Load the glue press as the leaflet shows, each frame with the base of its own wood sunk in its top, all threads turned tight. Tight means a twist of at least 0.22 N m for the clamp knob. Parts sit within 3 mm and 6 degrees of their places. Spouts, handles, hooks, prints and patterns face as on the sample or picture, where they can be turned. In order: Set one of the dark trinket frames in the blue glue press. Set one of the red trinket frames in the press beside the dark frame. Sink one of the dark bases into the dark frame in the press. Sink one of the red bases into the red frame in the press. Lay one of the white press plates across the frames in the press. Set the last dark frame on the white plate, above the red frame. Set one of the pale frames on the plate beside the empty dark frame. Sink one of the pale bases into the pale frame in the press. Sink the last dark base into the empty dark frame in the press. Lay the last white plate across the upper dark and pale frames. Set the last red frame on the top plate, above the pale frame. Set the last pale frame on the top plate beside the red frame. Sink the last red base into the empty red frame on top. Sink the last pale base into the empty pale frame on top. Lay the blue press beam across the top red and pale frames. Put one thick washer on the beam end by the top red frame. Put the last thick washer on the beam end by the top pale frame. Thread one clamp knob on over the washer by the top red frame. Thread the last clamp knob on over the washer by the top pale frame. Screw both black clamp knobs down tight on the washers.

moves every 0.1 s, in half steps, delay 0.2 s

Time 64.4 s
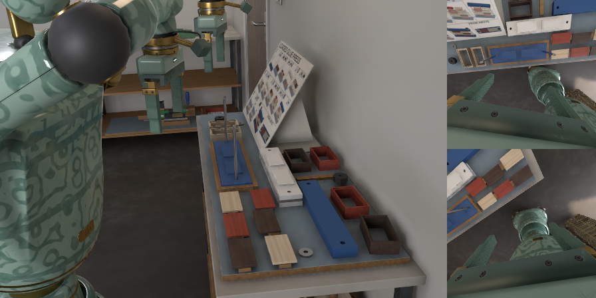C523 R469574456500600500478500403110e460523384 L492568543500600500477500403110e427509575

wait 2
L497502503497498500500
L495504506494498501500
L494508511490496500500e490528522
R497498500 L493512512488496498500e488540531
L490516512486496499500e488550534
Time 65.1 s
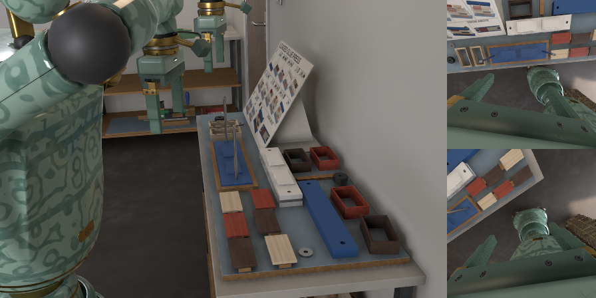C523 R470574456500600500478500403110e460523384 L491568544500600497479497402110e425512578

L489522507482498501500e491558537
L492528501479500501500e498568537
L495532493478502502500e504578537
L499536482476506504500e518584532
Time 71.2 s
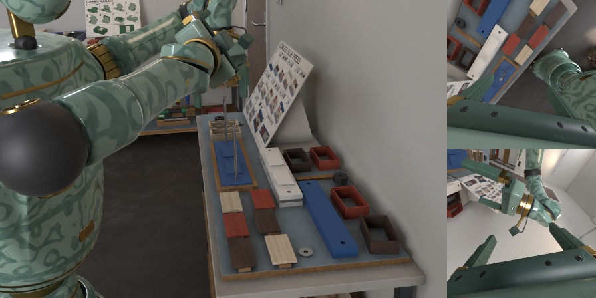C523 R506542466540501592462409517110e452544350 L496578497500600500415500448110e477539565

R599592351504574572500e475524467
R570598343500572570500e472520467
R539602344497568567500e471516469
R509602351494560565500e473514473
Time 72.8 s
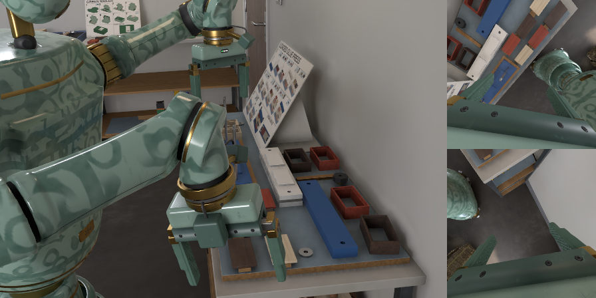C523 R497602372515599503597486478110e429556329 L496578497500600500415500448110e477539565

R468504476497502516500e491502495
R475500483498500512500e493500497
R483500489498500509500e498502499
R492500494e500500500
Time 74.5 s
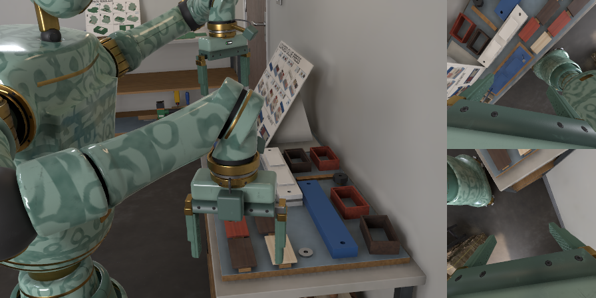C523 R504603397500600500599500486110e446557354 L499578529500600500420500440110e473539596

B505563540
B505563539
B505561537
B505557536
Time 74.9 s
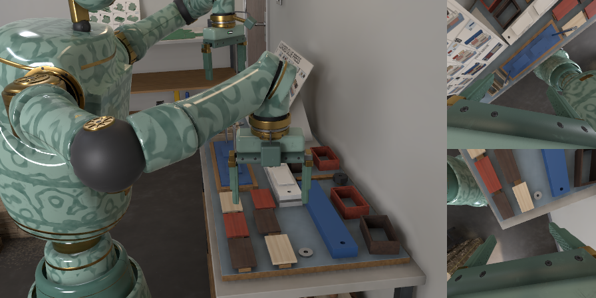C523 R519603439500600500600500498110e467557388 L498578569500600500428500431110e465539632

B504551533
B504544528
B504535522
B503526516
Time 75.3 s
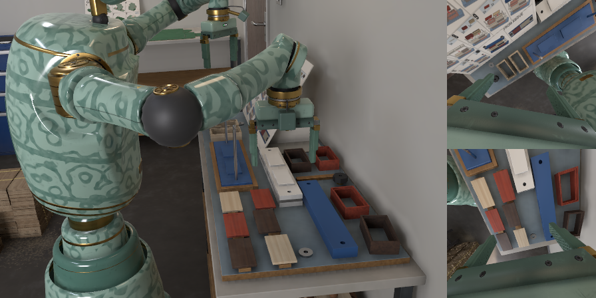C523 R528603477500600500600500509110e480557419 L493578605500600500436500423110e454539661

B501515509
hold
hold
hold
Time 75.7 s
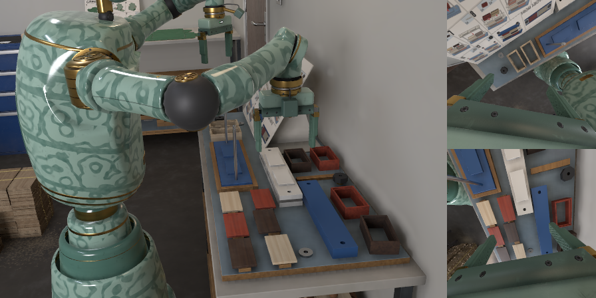C523 R529603486500600500599500511110e484557429 L491578612500600500438500422110e450539670

hold
hold
hold
hold
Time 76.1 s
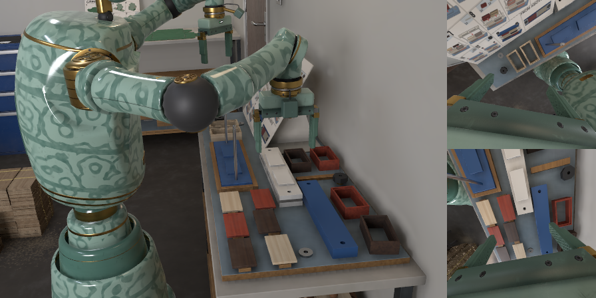C523 R529603486500600500599500511110e484557429 L491578612500600500438500422110e450539670

hold
hold
R500502500 L500502500
R500516500e504514498 L500514500e500504500
R500532500e508532496 L500532500e500516503
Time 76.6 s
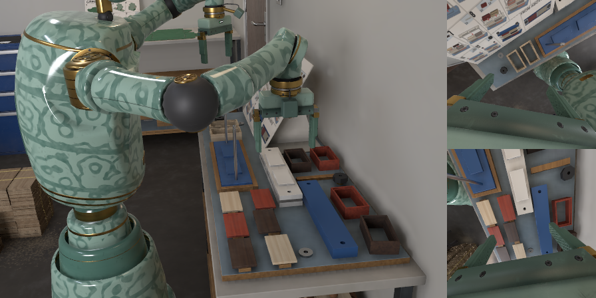C523 R529603485500600500599500511110e484557429 L491578612500600500438500422110e450539670

R500544500e509544495 L503544500499500502500e505530504
R500542500e509544495 L500542500e506534505
R498532499500500500500e509538495 L497534500e503528505
R497516500e505522497 L496518499
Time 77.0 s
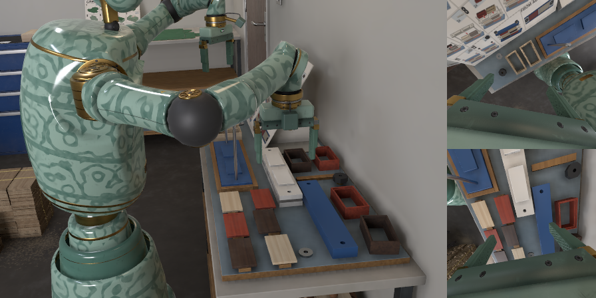C523 R530612485500600500599500511110e486565428 L492587612499600500438499422110e451545671

R497502500 L496502499501500498500
hold
hold
hold
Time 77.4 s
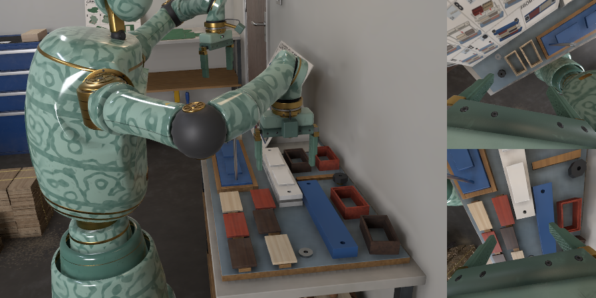C523 R529614485500600500599500511110e486568427 L491589612500600500438500422110e451547671

R500500500
R498492499500500500460 L498506499500496500460
R498478499500502500460 L498520499500488500460
R514474486500504500460 L501536498499478502460
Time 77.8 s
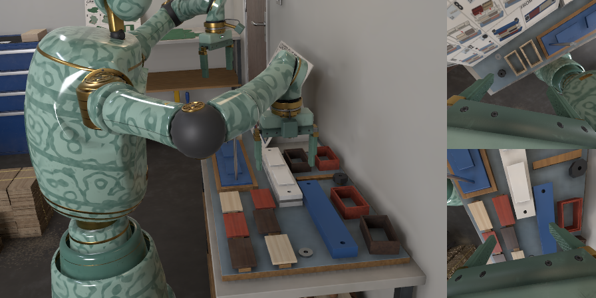C523 R529614485500600500599500511105e486568427 L491590612500600500439500421110e451547671

R538476466500506500460 L504550495500470500486
R555494447500508500460 L505558494500466500500
R565516435498508499484 L503560493500464500500
R572528430498508499500 L504560495500464500500
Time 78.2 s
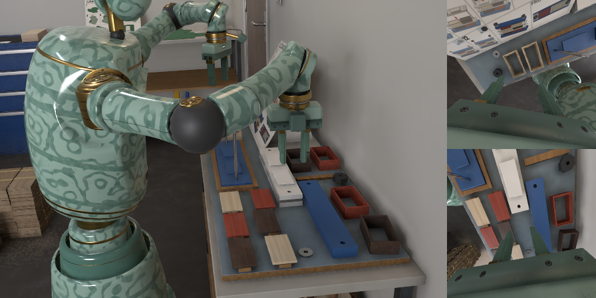C523 R537610479499600500600501507025e486566428 L492600611500600500457500410066e453551672

R573532428500508497500 L504560495498464499500
R572534430500508497500 L504560495498464499500
R573532428498508499500 L504560495499464502500
R570536433498508499500 L502556494499466502500
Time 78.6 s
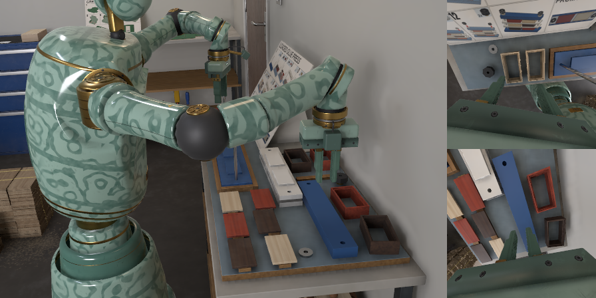C523 R553616463499600500600501501020e489571430 L493614610500600500484500401066e455556672

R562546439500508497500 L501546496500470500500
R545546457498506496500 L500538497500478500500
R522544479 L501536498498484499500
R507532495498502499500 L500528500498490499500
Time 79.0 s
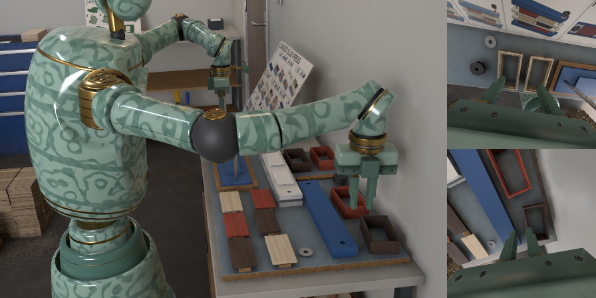C523 R567627450499600500600501495020e495575438 L494626609499600500508500400066e458560671

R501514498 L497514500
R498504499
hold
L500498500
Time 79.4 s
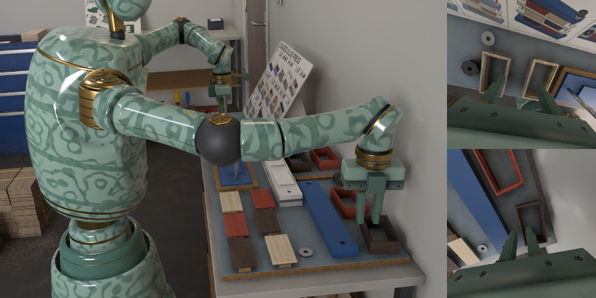C523 R567630450500600500600500494020e496577438 L494629609499600500511500401066e458562671

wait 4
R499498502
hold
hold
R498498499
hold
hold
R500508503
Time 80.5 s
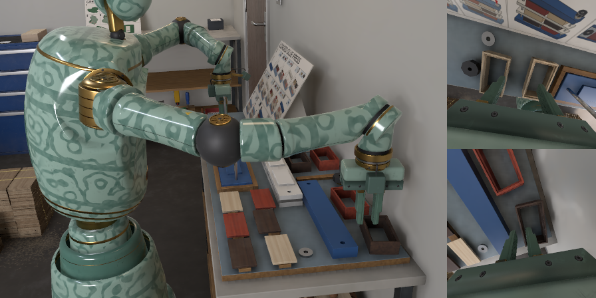C523 R567630450500600500600500494020e495577438 L494629609499600500511500401066e458562671

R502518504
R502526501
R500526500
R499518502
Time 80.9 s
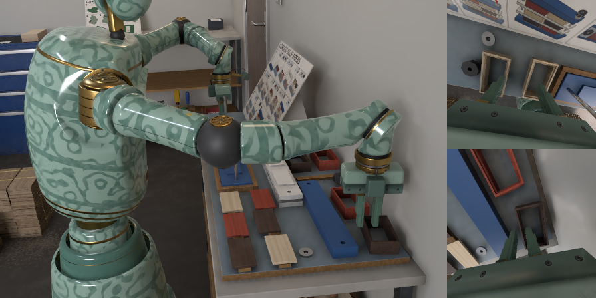C523 R568635450500600500600500494020e496579439 L494629609499600500511500401066e458562671

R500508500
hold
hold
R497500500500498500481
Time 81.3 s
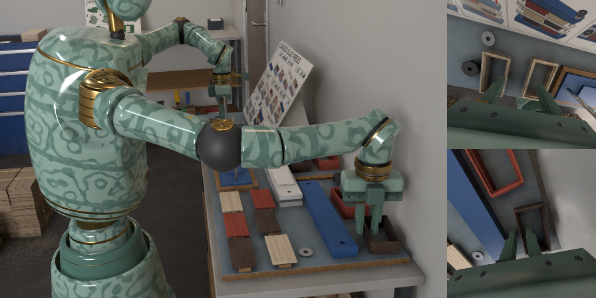C523 R568636450500600500600500494020e496580439 L494629609499600500511500401066e458562671

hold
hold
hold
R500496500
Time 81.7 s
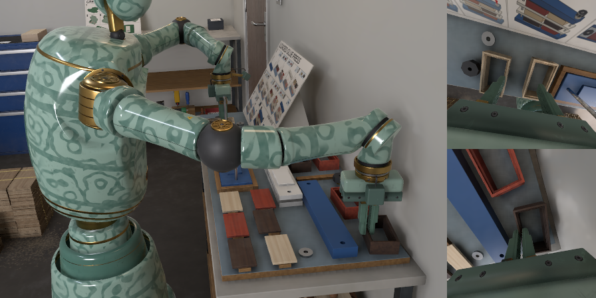C523 R567637451500600500600500495006e496581439 L494629609499600500511500401066e458562671

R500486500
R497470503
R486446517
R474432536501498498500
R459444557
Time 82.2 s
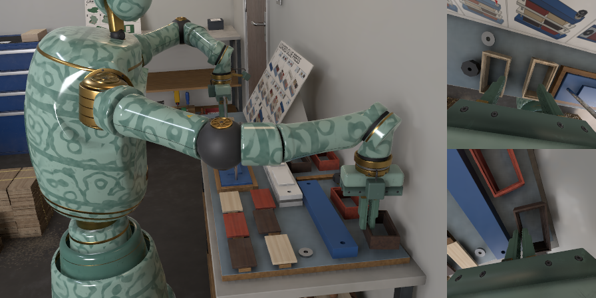C523 R567630452500600500600500495006e495578438 L494629609499600500511500401066e458562671

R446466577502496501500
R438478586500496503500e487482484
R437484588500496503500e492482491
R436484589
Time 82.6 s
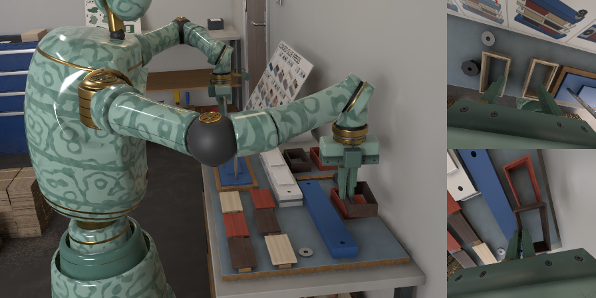C523 R556621467501600499600499497006e491574433 L494629609499600500511500401066e458562671

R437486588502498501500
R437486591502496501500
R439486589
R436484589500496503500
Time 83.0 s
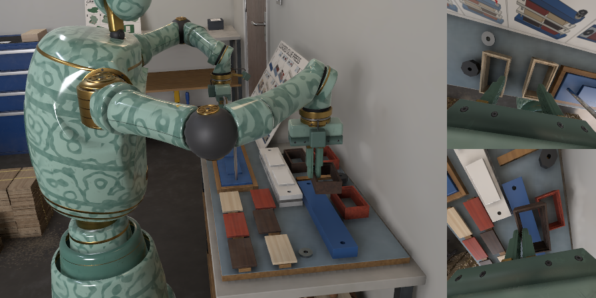C523 R542618486501600499600499500006e492571433 L494629609499600500511500401066e458562671

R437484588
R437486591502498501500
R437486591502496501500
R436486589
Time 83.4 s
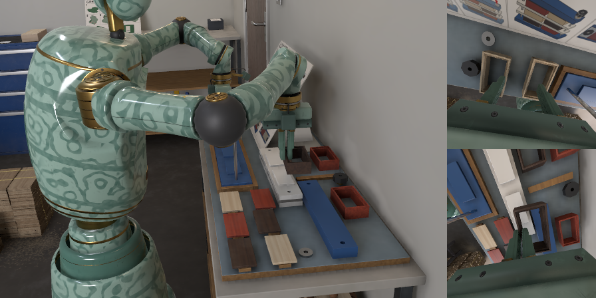C523 R528615505500600499600500502006e497567440 L494629609499600500511500401066e458562671

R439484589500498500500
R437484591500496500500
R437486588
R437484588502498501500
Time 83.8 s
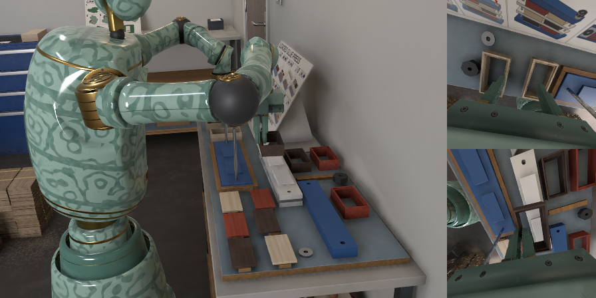C523 R514612525500600499600500505006e504561453 L494629609499600500511500401066e458562671

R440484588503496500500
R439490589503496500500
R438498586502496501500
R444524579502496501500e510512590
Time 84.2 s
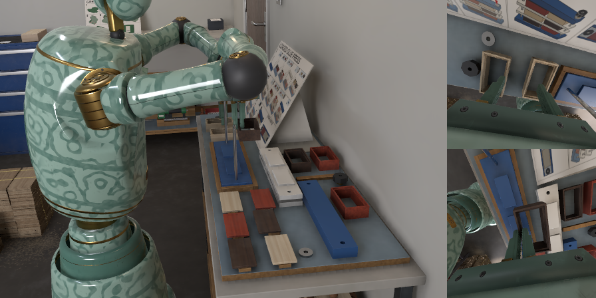C523 R501610544501600499600499507006e508554472 L494629609499600500511500401066e458562671

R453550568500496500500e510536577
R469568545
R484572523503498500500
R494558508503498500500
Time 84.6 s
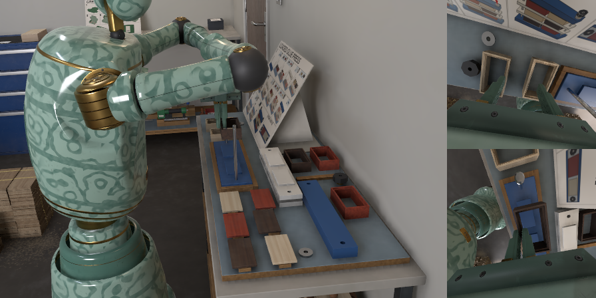C523 R490619558500600498600500510006e510560489 L494629609499600500511500401066e458562671

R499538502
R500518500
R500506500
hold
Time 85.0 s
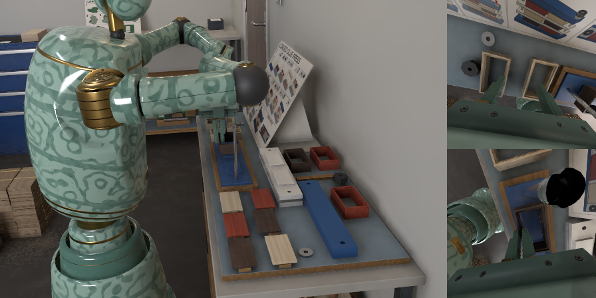C523 R490628560500600500599500510006e510567490 L494629609499600500511500401066e458562671

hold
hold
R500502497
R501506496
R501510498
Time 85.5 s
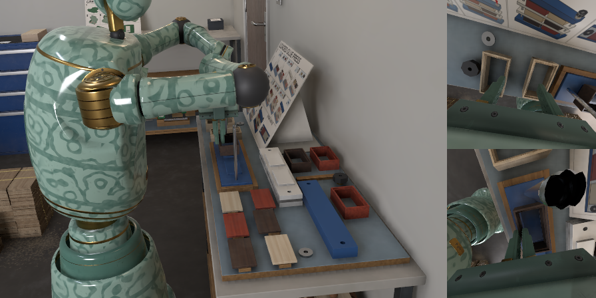C523 R490629559500600500599500510006e510567490 L494629609499600500511500401066e458562671

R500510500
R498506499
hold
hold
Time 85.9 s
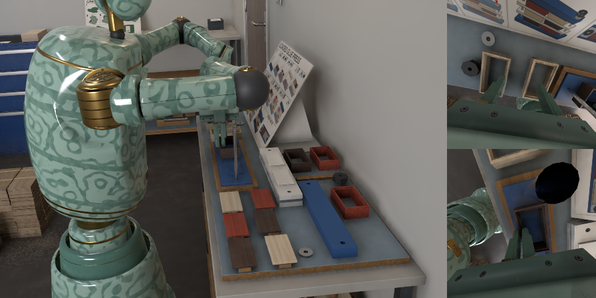C523 R490631559500600500599500510006e510569490 L494629609499600500511500401066e458562671

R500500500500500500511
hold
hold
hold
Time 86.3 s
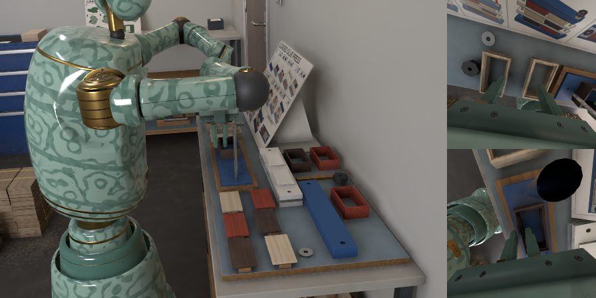C523 R490631559500600500599500511017e510569489 L494629609499600500511500401066e458562671

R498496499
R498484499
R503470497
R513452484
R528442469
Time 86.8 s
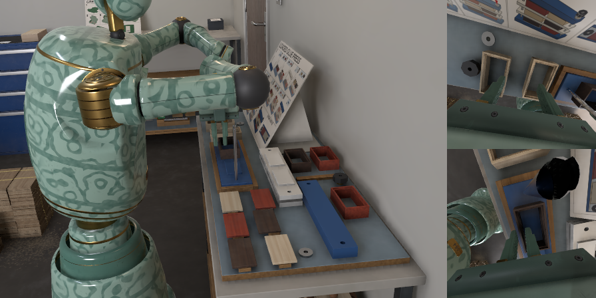C523 R490628559500600500599500510017e510566489 L494629609499600500511500401066e458562671

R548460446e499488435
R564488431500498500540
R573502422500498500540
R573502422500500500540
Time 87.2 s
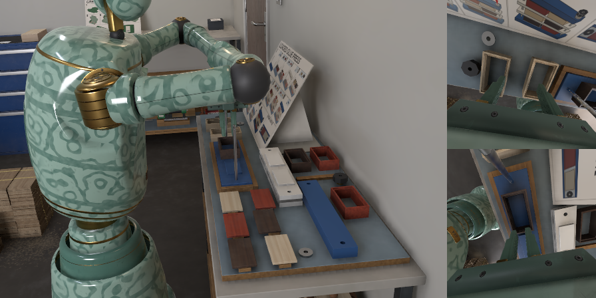C523 R503620546500600500599500511038e510563476 L494629609499600500511500401066e458562671

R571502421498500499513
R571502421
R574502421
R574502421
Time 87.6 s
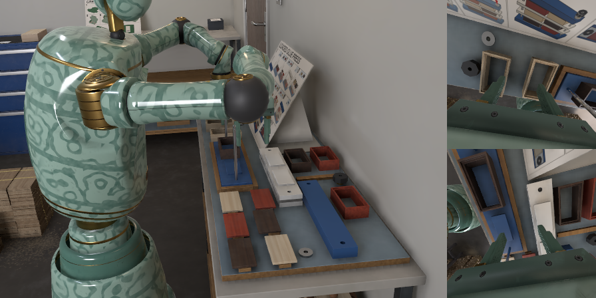C523 R519621529500600500599500511066e506567459 L494629609499600500511500401066e458562671

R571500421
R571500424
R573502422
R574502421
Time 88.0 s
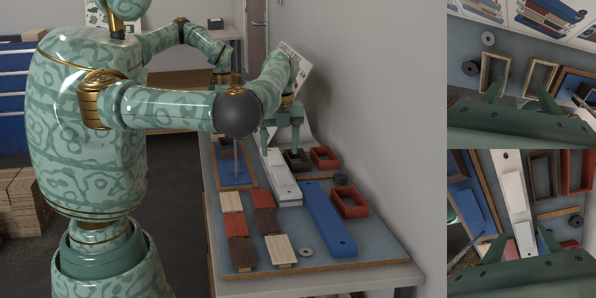C523 R534621514500600500599500511066e502569448 L494629609499600500511500401066e458562671

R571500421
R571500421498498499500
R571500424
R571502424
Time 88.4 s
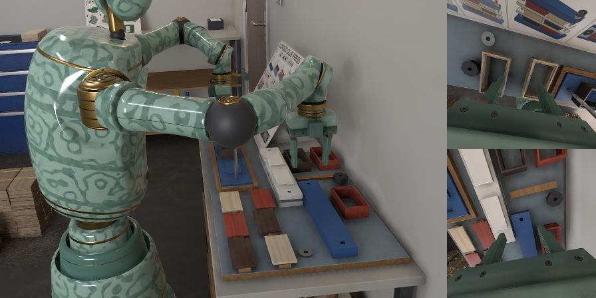C523 R550621497500600500599500512066e500572444 L494629609499600500511500401066e458562671

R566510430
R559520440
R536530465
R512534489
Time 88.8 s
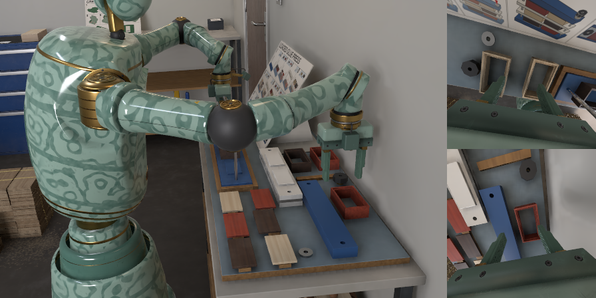C523 R566625480499600500599501512066e501574447 L494629609499600500511500401066e458562671

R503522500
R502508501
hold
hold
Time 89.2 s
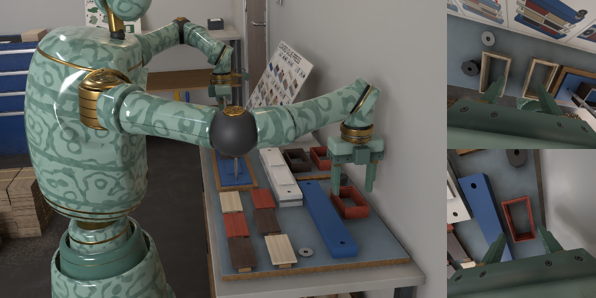C523 R567629480500600500599500512066e501577448 L494629609499600500511500401066e458562671

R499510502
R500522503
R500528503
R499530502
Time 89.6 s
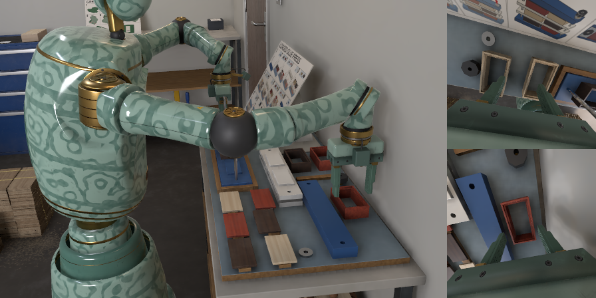C523 R567632480500600499599500512066e501578448 L494629609499600500511500401066e458562671

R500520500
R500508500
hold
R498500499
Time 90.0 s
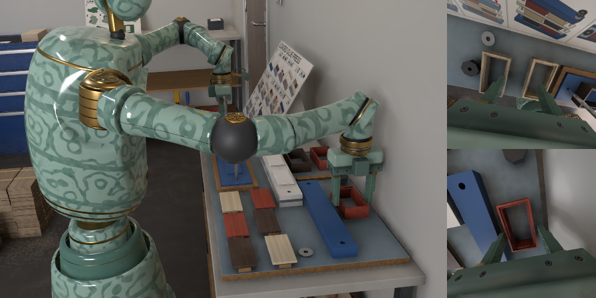C523 R567636480500600500599500512066e501581449 L494629609499600500511500401066e458562671

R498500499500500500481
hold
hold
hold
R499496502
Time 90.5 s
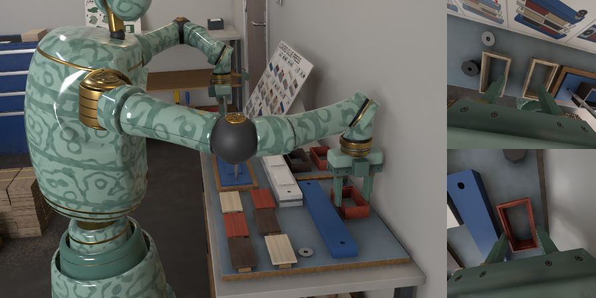C523 R567637480500600500599500512055e501581449 L494629609499600500511500401066e458562671

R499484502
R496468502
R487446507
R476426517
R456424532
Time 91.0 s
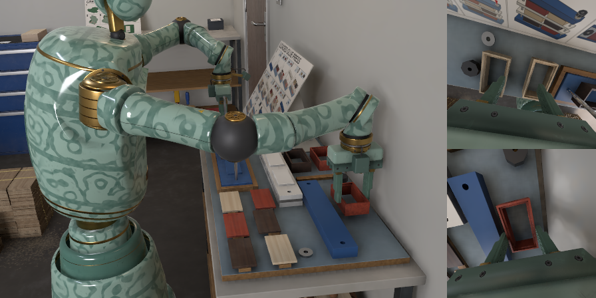C523 R567632481500600499599500512055e501578447 L494629609499600500511500401066e458562671

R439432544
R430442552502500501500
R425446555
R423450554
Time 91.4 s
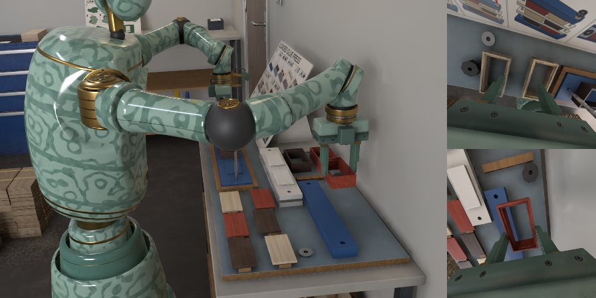C523 R554615490501600500599499512055e499570443 L494629609499600500511500401066e458562671

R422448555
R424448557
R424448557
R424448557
